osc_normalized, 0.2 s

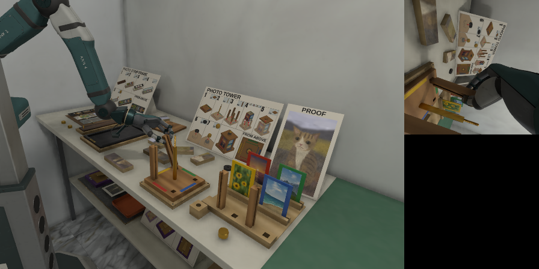R -90 -586 153, -68 -55 -49, 57 -81 11, 14, tips 16 31 124, 21 61 125, 4 60 126. Base. Camera -934 -453 535, 88 -28 -39, -29 -96 5

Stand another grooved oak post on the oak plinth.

[-0.008, -0.030, 0.004, 0.065, -0.016, 0.000, 1.00, 0.000, 0.000, 0.000, 0.000, 0.000, 0.000, 0.000, 0.000, 0.000, 0.000, 0.000, 0.000]
